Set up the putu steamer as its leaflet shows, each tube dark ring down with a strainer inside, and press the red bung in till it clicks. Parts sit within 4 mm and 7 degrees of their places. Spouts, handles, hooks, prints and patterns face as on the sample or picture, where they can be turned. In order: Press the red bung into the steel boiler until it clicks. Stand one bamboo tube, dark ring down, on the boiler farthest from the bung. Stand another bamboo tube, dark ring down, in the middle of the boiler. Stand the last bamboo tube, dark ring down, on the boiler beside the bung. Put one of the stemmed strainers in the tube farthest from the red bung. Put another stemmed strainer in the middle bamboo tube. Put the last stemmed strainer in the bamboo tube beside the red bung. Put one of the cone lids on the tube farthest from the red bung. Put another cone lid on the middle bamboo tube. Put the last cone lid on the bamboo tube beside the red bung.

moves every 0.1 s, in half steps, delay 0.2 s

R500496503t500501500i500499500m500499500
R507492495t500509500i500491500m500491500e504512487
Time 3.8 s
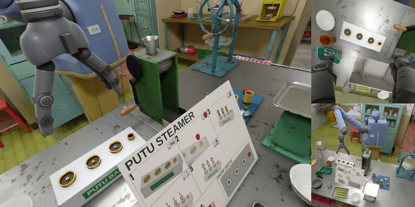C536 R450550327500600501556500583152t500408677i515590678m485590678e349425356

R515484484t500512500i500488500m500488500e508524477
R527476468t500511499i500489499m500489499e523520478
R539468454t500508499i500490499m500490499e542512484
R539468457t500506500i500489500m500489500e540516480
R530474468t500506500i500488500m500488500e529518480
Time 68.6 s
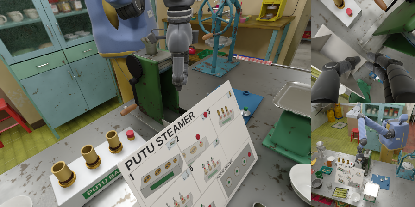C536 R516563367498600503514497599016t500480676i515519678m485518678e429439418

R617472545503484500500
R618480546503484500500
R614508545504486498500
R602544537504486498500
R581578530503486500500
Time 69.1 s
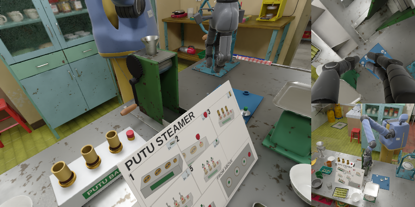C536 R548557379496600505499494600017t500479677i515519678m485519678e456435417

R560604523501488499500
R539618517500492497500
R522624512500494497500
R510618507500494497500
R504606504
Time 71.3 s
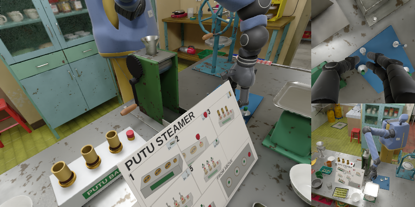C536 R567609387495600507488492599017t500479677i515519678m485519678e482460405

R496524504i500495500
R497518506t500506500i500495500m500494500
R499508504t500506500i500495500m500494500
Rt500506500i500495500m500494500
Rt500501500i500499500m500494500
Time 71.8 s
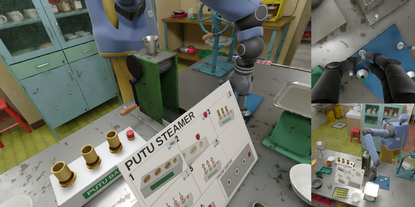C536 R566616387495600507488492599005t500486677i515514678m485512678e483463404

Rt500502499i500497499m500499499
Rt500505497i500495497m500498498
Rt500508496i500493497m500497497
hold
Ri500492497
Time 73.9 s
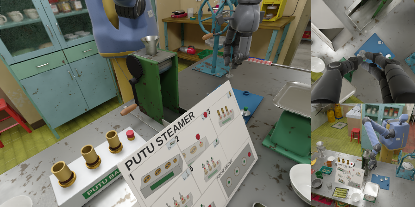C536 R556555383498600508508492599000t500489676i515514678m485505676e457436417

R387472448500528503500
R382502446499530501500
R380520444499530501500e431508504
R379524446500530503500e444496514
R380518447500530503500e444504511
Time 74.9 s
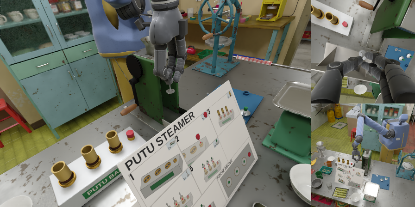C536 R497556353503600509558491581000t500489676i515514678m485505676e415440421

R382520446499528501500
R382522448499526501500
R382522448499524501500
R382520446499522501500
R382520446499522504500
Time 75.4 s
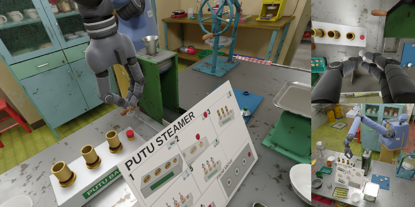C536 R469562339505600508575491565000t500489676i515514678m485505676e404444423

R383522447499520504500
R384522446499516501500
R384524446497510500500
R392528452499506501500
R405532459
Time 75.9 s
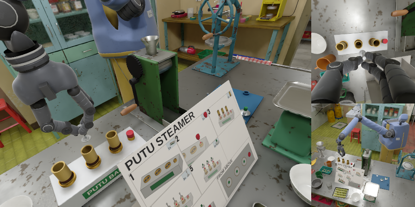C536 R435569322506600508586491551000t500489676i515514678m485505676e398451421

R432534468
R462532482
R486524495t500505498i500491496
hold
hold
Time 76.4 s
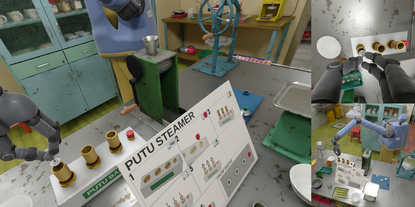C536 R419578314506600508586491550000t500489676i515513678m485505676e398457417

hold
hold
hold
R501498501
R503498503
hold
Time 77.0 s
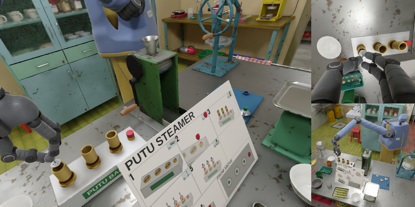C536 R419579314505600507586492550000t500489676i515513678m485505676e398457417

hold
hold
R500500503
R499504501
R499508501
R499508501
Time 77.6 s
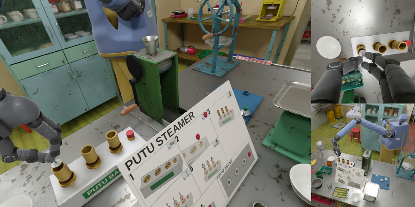C536 R419579314505600507586492550000t500489676i515513678m485505676e398458417

R499508504
R499508504
R500508503
R501508501
R501510501
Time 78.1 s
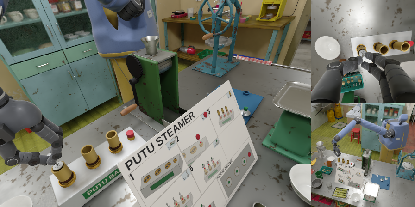C536 R419582314505600507586492550000t500489676i515513678m485505676e398459417

R500510503
R500508503
R500508503
R500508503
R500508503
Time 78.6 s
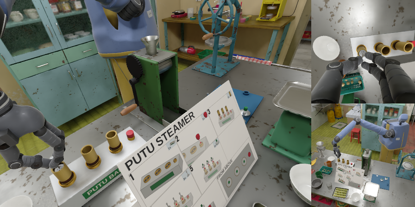C536 R419585314505600507586492550000t500489676i515513678m485505676e397461416

R500508503
R500508503
R500508503
R500504503
hold
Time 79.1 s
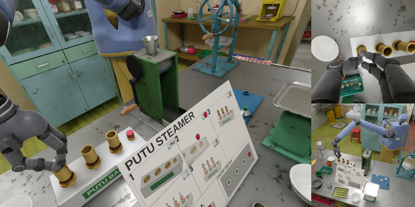C536 R419588314505600507586492550000t500489676i515513678m485505676e397463415

hold
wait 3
R499496501
hold
hold
hold
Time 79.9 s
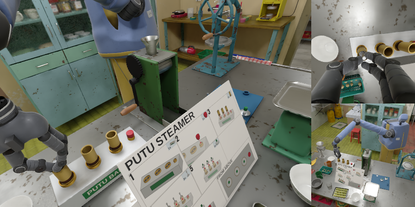C536 R419589314505600507586492550000t500489676i515513678m485505676e397463415

Rt500503499i500495498
Rt500501500i500499500
Rt500499500i500501500m500501500
Rt500497500i500502500m500503500
Rt500496499i500503499m500505500
Ri500503499
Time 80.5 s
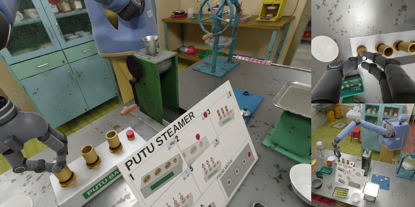C536 R419589314505600507586492550000t500487677i515515678m485505676e397463415

Rt500497500i500502500m500506501
Ri500500501m500506502
R502492504t500496501i500501501m500508502
R503480506i500501500
R517472511
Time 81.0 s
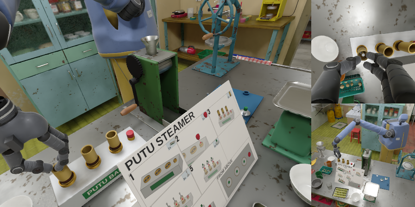C536 R419589314505600507586492550010t500483676i515518678m485513677e397463415

R546474523i500501500m500502500
R578484536500498500500
R602492545500492500500m500501500
R615498549500486500500
R621502551500480500500
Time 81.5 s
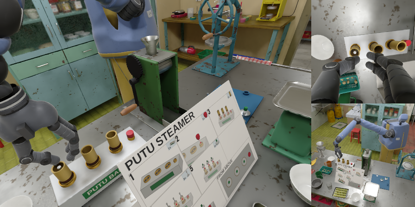C536 R430584319505600507586492551016t500480677i515519678m485518678e397458418

R621504554501474499500
R623506556501468499500
R617506553501466499500
R614508556501464499500
R607508558500462500500
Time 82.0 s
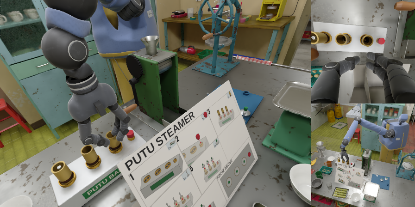C536 R462586333503600508572493569016t500480677i515519678m485519678e404457415

R599506561500462500500
R595504562501464499500
R592506565501464499500
R586506566501462499500
R584504569501462499500
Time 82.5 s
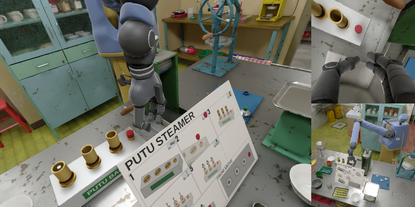C536 R490588349499600508545493589016t500480677i515519678m485519678e414457411

R581504572501464499500
R581506577501464499500
R581506580501462499500
R580506584500462500500
R579508591500464500500
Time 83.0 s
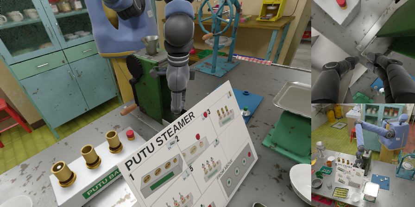C536 R512590368496600508511493599016t500480677i515519678m485519678e425460406

R579508600501464499500
R575506599501466499500
R566508591501472499500
R562510584501476499500e551530479
R557512577501482499500
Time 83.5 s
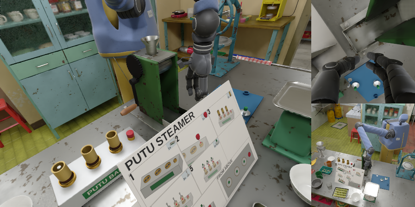C536 R533593393494600506478493597016t500480677i515519678m485519678e439464402

R554514574501486499500
R554516574501488499500
R554526571e578482507
R550536567501498499500e580486508
R536540549
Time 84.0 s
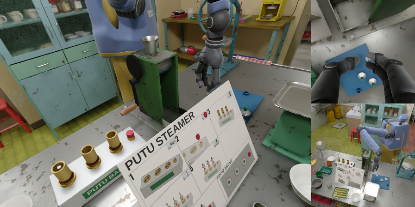C536 R548598413493600505464493593016t500480677i515519678m485519678e458463401

R515538525
R502524507
hold
hold
hold
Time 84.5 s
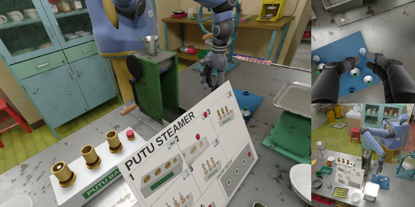C536 R554608421493600505464492593016t500480677i515519678m485519678e468464401

R500508503
R499520504
R497526503
R497526503t500505500i500496500m500496500
R496522504i500495500
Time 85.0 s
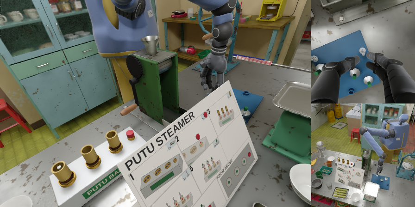C536 R554610422493600506464492593016t500480677i515519678m485519678e469466401

R496516504t500505500i500495500m500496500
R497508503t500505500i500495500m500495500
Rt500505500i500495500
Rt500500499i500499500m500495500
Rt500499499i500500499m500495500
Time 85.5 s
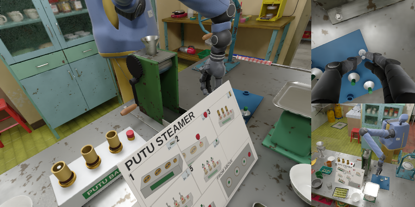C536 R554616422493600506464492593005t500486677i515513678m485513678e470468400

Ri500500499m500495500
Rt500505499i500496499m500500499
Rt500508498i500494499m500499499
Rt500509497i500492498m500498498
R497494503i500492497
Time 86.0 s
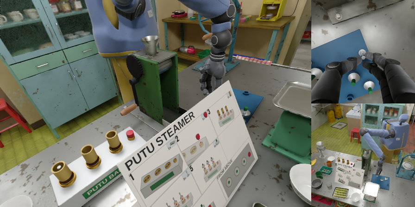C536 R554616422493600506464492593001t500487676i515513678m485508677e470468400

R499484501i500491497
R496468499
R485452484m500499500
R473442467
R461446451500504500500
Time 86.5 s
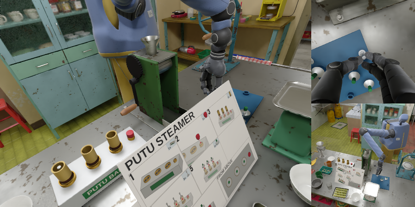C536 R554613422494600506464493593000t500489676i515513679m485506676e469467400

R454456441500508500500e435490503
R447460430500512500500e456448525
R440460418499520501500e465426535
R431462410499526501500e452452526
R428468404500530500500e438488511
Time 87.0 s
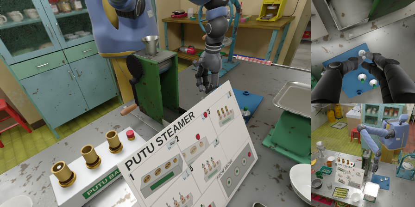C536 R542599405495600507470492595000t500489676i515513679m485505676e450456404

R424472403500534500500e441498508
R422474407499536501500
R424474414497536503500
R424474423499536501500
R422474426499536501500
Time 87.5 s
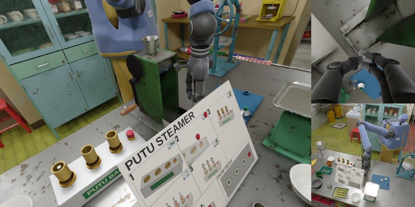C536 R523592379497600509500491600000t500489676i515513679m485505676e433453408

R419474431499536501500
R416476434499536501500
R414476440499536501500
R411476443499536501500
R407474447499536501500
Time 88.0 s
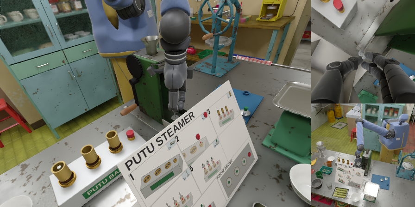C536 R502587360500600510533491594000t500489676i515513679m485505676e420451413

R399474448499536501500t500506498i500490496
R392472449499536501500
R386472453499534501500
R383474455499532501500
R381474456499528501500
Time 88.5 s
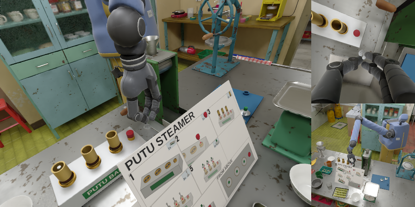C536 R476580344503600509562491578000t500489676i515513679m485505676e407448419

R382478460500522500500
R386482461499516501500
R395488463499510501500
R417498470
R448512482
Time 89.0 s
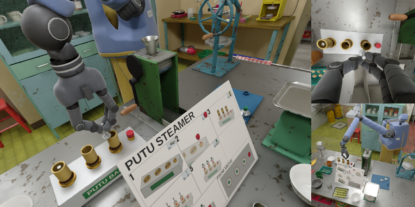C536 R445576332505600508577491563000t500489676i515513679m485505676e399447424

R477520492
R493512499
hold
hold
hold
